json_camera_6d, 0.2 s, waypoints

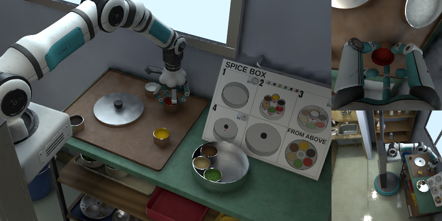R 27 -46 1673, 0 76 65, 93 -24 28, 51, tips 0 -43 146, 29 -10 147, 16 22 108, -17 24 147, -26 -8 108. Base. Camera 1101, 0 -76 -65
{"arm": {"position": [0.027, -0.046, 1.673], "rotation": [-0.365, -0.606, 0.707, 0.931, -0.240, 0.276], "gripper": 0.051, "thumb": [0.000, -0.043, 0.146], "index": [0.029, -0.010, 0.147], "middle": [0.016, 0.022, 0.108], "ring": [-0.017, 0.024, 0.147], "little": [-0.026, -0.008, 0.108]}, "base": [0.000, 0.000, 0.000]}

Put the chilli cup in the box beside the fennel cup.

{"arm": {"position": [0.028, -0.052, 1.667], "rotation": [-0.365, -0.606, 0.707, 0.931, -0.238, 0.276], "gripper": 0.036, "thumb": [0.000, -0.039, 0.145], "index": [0.022, -0.008, 0.144], "middle": [0.016, 0.022, 0.108], "ring": [-0.010, 0.015, 0.143], "little": [-0.026, -0.008, 0.108]}, "base": [0.000, 0.000, 0.000]}
